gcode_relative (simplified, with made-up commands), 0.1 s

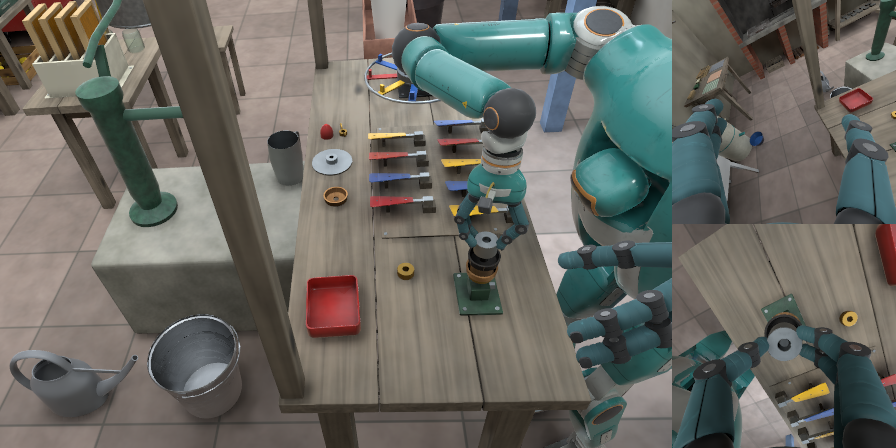R 353 -17 980, 8 12 -99, 77 -64 -1, 29, tips 0 -24 145, 12 21 146, -12 24 146. L 462 300 1268, 84 -33 -42, -50 -77 -39, 126, tips 0 75 145, 12 -74 147, -12 -74 147. Camera 715 518 1657, -13 -69 -71, -96 27 -9

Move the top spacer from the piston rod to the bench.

T1 G91 G1 X0.0 Y-0.1 Z10.6 A0.0 B0.0 C0.0 S14.9
